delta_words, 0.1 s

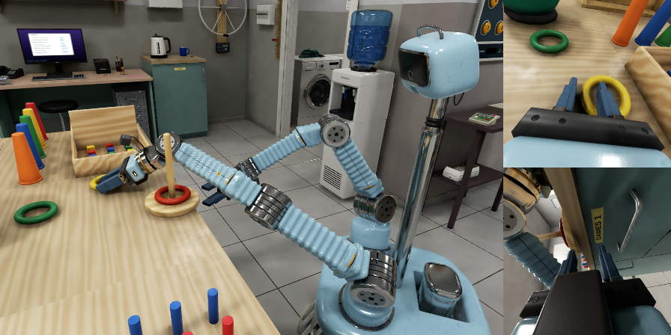R -122 487 872, -54 0 -84, 0 100 0, 42. L -411 438 836, -87 46 -17, -19 0 98, 38. Camera 459, 1 41 91, 100 -2 0

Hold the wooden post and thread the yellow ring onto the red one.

R right 0 tipaway 0 L left 1 down 1 near 1
